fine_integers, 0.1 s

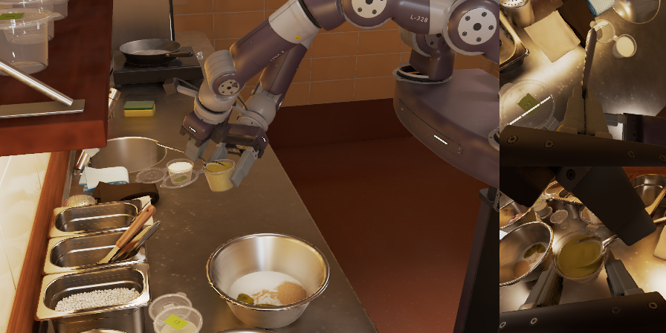R 547 -71 144, 58 66 -48, 70 -70 -12, 57. L 597 -107 187, 23 -44 -87, -70 -69 17, 6. Camera 697 915 676, -18 -87 -46, -98 21 0
54658,-7058,14358,-22064,-8237,-12239,5713,59743,-10669,18734,25525,-10101,5553,596

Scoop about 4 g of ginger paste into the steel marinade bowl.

54677,-7080,14442,-22050,-8289,-12295,5082,59697,-10643,18638,25536,-10129,5511,0
